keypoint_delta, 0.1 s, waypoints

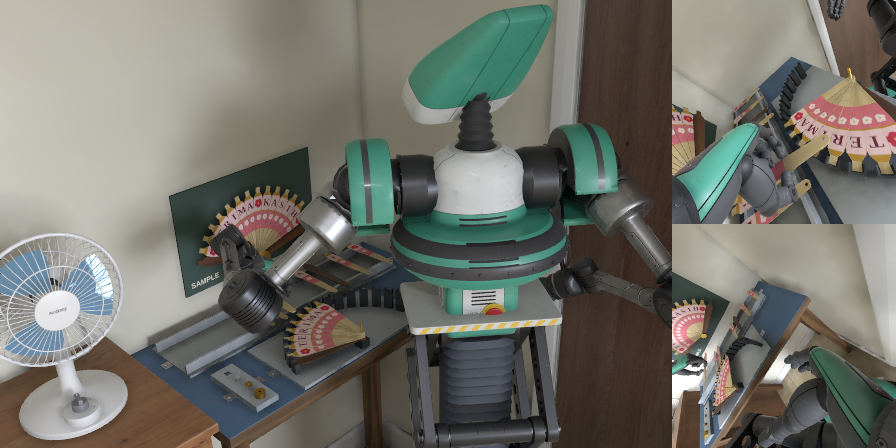R 310 907 1487, -95 23 -20, -5 53 85, 96, tips 15 -12 123, 21 106 124, 4 106 125, -13 107 122, -28 104 102. L -201 931 1579, 0 100 -2, -79 -1 -62, 9, tips 18 -29 107, 18 -62 108, 7 -43 69, -10 -41 61, -22 -40 56. Base. Camera 1015, -2 42 91, 100 6 0

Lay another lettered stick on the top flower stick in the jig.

R500500500500500501500500501i500500500r500500500 L579500490509500506495500494t500498498i501505498m500500501r500500500l500501500 B500500500
